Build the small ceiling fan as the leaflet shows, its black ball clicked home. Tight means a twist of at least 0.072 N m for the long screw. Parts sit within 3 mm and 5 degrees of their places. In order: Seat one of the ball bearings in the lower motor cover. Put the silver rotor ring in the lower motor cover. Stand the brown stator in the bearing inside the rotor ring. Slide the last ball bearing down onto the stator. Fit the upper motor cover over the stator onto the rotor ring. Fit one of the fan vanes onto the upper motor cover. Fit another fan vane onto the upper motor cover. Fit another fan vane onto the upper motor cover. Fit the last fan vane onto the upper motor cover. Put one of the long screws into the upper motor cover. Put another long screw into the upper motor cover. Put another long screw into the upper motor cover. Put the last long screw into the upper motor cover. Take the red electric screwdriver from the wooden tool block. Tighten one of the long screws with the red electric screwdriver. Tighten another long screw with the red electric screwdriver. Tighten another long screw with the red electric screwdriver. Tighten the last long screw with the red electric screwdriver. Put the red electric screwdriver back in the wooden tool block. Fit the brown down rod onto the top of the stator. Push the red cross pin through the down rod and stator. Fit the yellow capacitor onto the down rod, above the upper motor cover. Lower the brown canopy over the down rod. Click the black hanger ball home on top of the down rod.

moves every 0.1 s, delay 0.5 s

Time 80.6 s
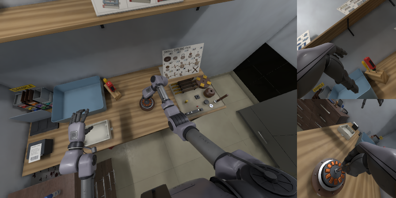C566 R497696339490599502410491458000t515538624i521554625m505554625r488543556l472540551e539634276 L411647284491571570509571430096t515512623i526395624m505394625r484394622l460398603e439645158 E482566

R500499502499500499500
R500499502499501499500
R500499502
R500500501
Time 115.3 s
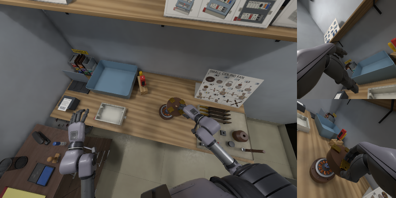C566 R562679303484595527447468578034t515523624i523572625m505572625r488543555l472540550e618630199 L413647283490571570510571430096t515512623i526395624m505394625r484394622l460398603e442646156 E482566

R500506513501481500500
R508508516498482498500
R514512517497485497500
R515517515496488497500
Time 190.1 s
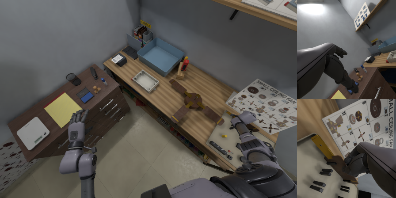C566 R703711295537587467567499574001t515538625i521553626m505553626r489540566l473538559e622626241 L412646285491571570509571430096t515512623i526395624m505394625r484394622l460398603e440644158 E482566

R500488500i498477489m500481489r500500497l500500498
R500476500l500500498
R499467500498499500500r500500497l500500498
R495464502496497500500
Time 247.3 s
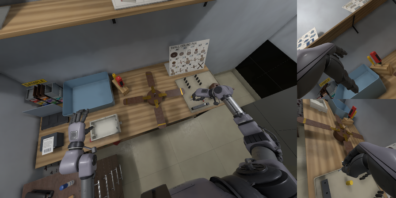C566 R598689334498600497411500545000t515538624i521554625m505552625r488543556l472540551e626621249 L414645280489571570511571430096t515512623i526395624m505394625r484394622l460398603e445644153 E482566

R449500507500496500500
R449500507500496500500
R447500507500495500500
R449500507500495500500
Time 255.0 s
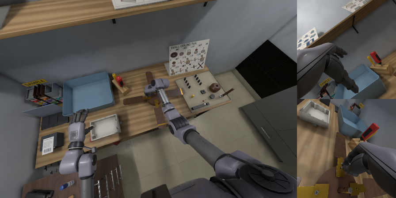C566 R502699346500600497402500519000t514542623i521550625m505547623r488543556l472540551e544635269 L414645280489571570511571430096t515512623i526395624m505394625r484394622l460398603e445644153 E482566

R498505499t502504499
hold
hold
hold
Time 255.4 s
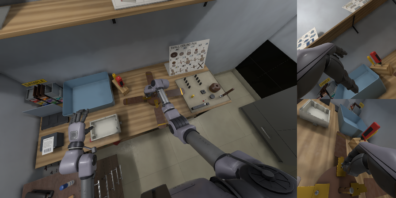C566 R502700346500600497402500519000t514543623i521549624m505546623r488543556l472540551e544635270 L414645280489571570511571430096t515512623i526395624m505394625r484394622l460398603e445644153 E482566

Ri500498499m500500501
R500500500499500499500
R501499500498500498500
R501499501498500497500i500497499m500499499
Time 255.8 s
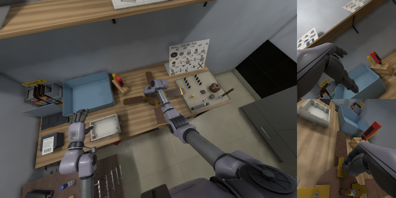C566 R501702346500600497402500519000t515543623i521550624m505546623r488543556l472540551e543634270 L414645280489571570511571430096t515512623i526395624m505394625r484394622l460398603e445644153 E482566

R500500500498500497500
hold
hold
R501501501
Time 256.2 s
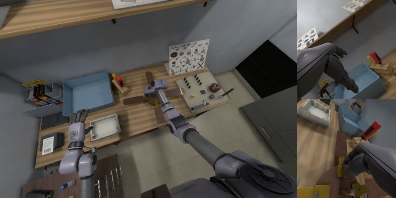C566 R501702346500600496402501519000t515543623i521550624m505546624r488543556l472540551e543634271 L414645280489571570511571430096t515512623i526395624m505394625r484394622l460398603e445644153 E482566

R500502501
R500503500
hold
R500502499
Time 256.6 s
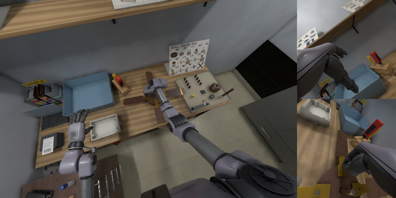C566 R501702346504600494402505519000t515544623i521550625m505546623r488543556l472540551e542633272 L414645280489571570511571430096t515512623i526395624m505394625r484394622l460398603e445644153 E482566

R500502500
hold
hold
hold
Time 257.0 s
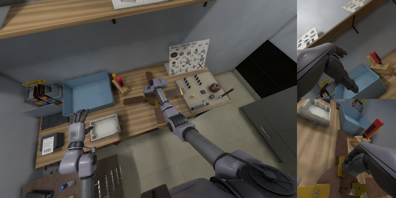C566 R501702346504600494402505519000t516544623i521550624m505546623r488543556l472540551e542633272 L414645280489571570511571430096t515512623i526395624m505394625r484394622l460398603e445644153 E482566

R500496500
R500492500
R500490500
R500490500
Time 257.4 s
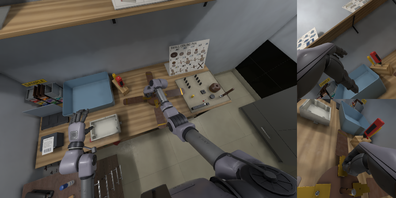C566 R501703346504600494402505519000t515544623i521550625m505546623r488543556l472540551e542632272 L414645280489571570511571430096t515512623i526395624m505394625r484394622l460398603e445644153 E482566

R500490500m500500499
R500491500
R500494500
hold
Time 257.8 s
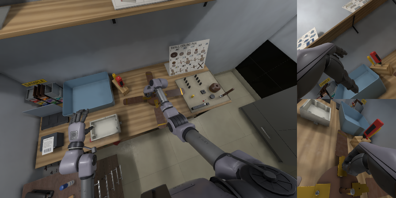C566 R501701346504600494402505519000t516544623i521550624m505546623r488543556l472540551e542633272 L414645280489571570511571430096t515512623i526395624m505394625r484394622l460398603e445644153 E482566

Rm500499500
hold
hold
hold
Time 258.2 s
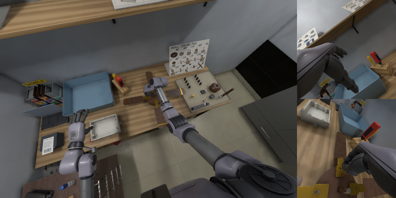C566 R501697346504600494402505519000t516544622i521550625m505547623r488543556l472540551e542634271 L414645280489571570511571430096t515512623i526395624m505394625r484394622l460398603e445644153 E482566

hold
hold
hold
hold
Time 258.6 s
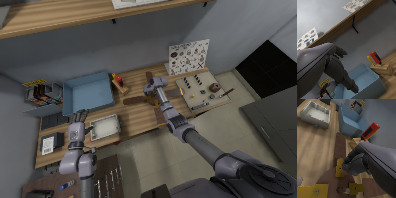C566 R501697346504600494402505519000t516544622i521550625m505547623r488543556l472540551e542634271 L414645280489571570511571430096t515512623i526395624m505394625r484394622l460398603e445644153 E482566

hold
hold
Ri500502500
hold
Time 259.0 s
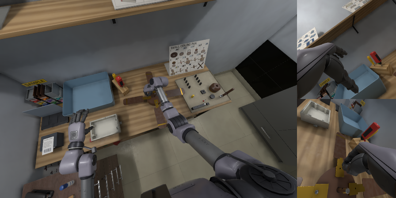C566 R501697346504600494402505519000t516544622i521550625m505547623r488543556l472540551e542634271 L414645280489571570511571430096t515512623i526395624m505394625r484394622l460398603e445644153 E482566

hold
Ri500502500
hold
hold
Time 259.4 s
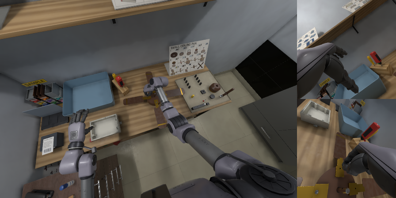C566 R501697346504600494402505519000t516544622i521550625m505547623r488543556l472540551e542634271 L414645280489571570511571430096t515512623i526395624m505394625r484394622l460398603e445644153 E482566

Ri500502500
Ri500502500
Ri500502500
Ri500502500
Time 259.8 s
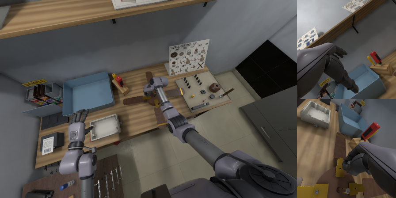C566 R501697346504600494402505519000t517545622i521553625m505547623r488543556l472540551e542634271 L414645280489571570511571430096t515512623i526395624m505394625r484394622l460398603e445644153 E482566

hold
hold
hold
hold
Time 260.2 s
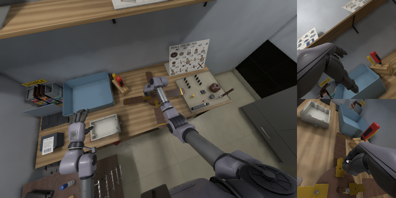C566 R501697346504600494402505519000t517545622i521556625m505547623r488543556l472540551e542634271 L414645280489571570511571430096t515512623i526395624m505394625r484394622l460398603e445644153 E482566

Ri500498500
hold
hold
hold
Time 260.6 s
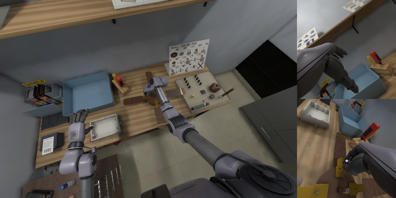C566 R501697346504600494402505519000t517545622i521559625m505547623r488543556l472540551e542634271 L414645280489571570511571430096t515512623i526395624m505394625r484394622l460398603e445644153 E482566

hold
hold
hold
hold
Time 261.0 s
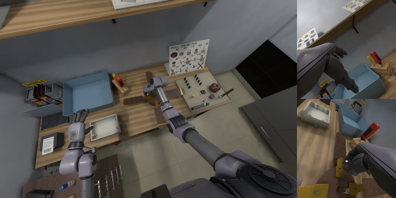C566 R501697346504600494402505519000t517545622i521558626m505547623r488543556l472540551e542634271 L414645280489571570511571430096t515512623i526395624m505394625r484394622l460398603e445644153 E482566

hold
R500489500
R502478499
R513475495500498500500
R527479489499495500500
R540486484499492500500
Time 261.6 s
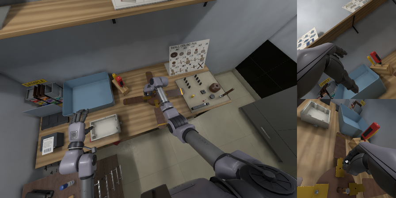C566 R501697346504600494402505519000t517545622i521558626m505547623r488543556l472540551e542634271 L414645280489571570511571430096t515512623i526395624m505394625r484394622l460398603e445644153 E482566

R546493481500490501500
R549496480500489501500
R551497479499489501500
R551497480499490501500
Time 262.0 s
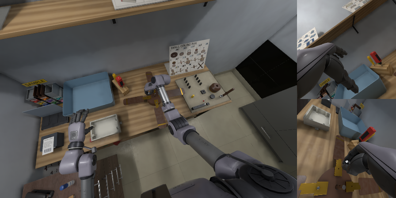C566 R505688344504600494402505517000t517545622i521558626m505547623r488543556l472540551e543635269 L414645280489571570511571430096t515512623i526395624m505394625r484394622l460398603e445644153 E482566

R551497480499490501500
R550497480499489500500
R546497481499490500500
R536498485499493501500
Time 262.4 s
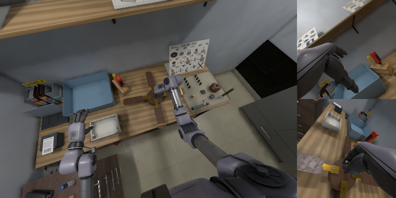C566 R525685337504600495400504503000t517545622i521558626m505547623r488543556l472540551e558642264 L414645280490571570511571430096t515512623i526395624m505394625r484394622l460398603e445643153 E482566

R525499489499495501500
R513499495
R504499499500499500500
hold
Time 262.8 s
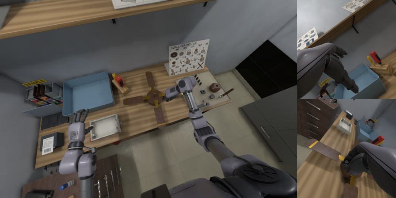C566 R546683328504600496401504487000t517545622i521558626m505547623r488543556l472540551e579643259 L414645280490571570511571430096t515512623i526395624m505394625r484394622l460398603e445643153 E482566

hold
hold
B502499503
B509495514
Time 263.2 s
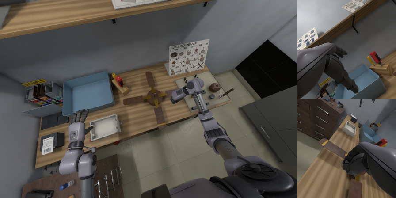C566 R556683324504600495402503481000t517545622i521558626m505547623r488543556l472540551e592641256 L414645280490571570511571430096t515512623i526395624m505394625r484394622l460398603e445643153 E482566

R500500501 B519490528
B528484543
B536480554
B543477564
B548476570
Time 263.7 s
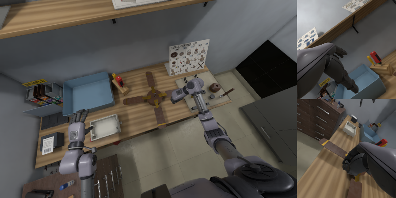C566 R555683325504600495402503481000t517545622i521558626m505547623r488543556l472540551e592641257 L414645279489571570511571430096t515512623i526395624m505394625r484394622l460398603e445644153 E482566

B549476572
B549476573
B547477570
B541479562
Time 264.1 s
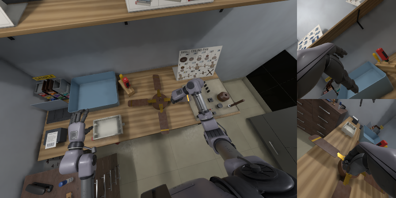C566 R550682328504600495402503479000t517545622i521558626m505547623r488543556l472540551e589640262 L410644280488571570512571430096t515512623i526395624m505394625r484394622l460398603e443642155 E482566

B534482552
B526486540
B517490527
B507496511
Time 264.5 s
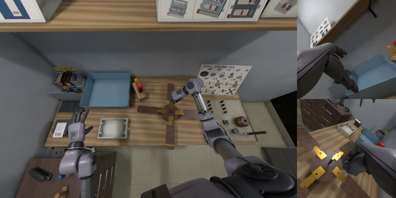C566 R551685330504600495402503479000t517545622i521558626m505547623r488543556l472540551e589643263 L410647283489571570512571430096t515512623i526395624m505394625r484394622l460398603e443645157 E482566

hold
hold
hold
hold
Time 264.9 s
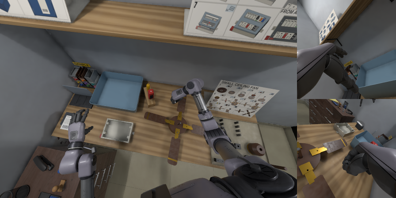C566 R554687328504600495402503481000t517545622i521558626m505547623r488543556l472540551e591645260 L413649284490571570511571430096t515512623i526395624m505394625r484394622l460398603e443648157 E482566

hold
hold
R512500495500497500500
R525500490500495500500
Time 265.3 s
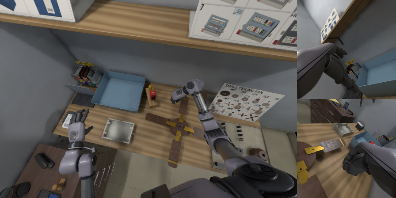C566 R553686324504600495402503482000t517545622i521558626m505547623r488543556l472540551e589644255 L411648281490571570510571430096t515512623i526395624m505394625r484394622l460398603e440647154 E482566

R539500484500492501500
R546500481500490501500
R549500480500489501500
R550500480500489501500
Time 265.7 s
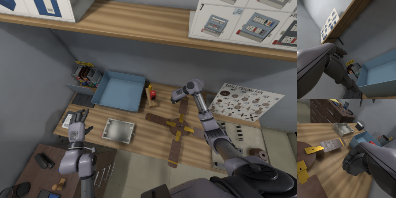C566 R553686324503600495402503482000t517545622i521558626m505547623r488543556l472540551e589644255 L411648281490571570510571430096t515512623i526395624m505394625r484394622l460398603e440647154 E482566

R551501480500489501500
R551503479499489501500
R550510480499490501500
R546519481500491501500
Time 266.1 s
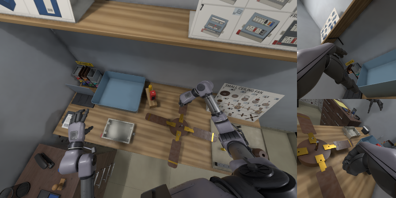C566 R569683318504600496405502469000t517545622i521558626m505547623r488543556l472540551e603635253 L409646282490571570510571430096t515512623i526395624m505394625r484394622l460398603e439644155 E482566

R535532486500492500500
R523543491500495500500
R510552495
R502553498500499499500
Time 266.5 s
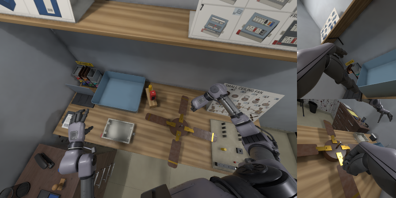C566 R591684309503600497411501453000t517545622i521558626m505547623r488543556l472540551e622622249 L409646282490571570510571430096t515512623i526395624m505394625r484394622l460398603e439644155 E482566

R498545500
R498534501
R499524501
R498517501
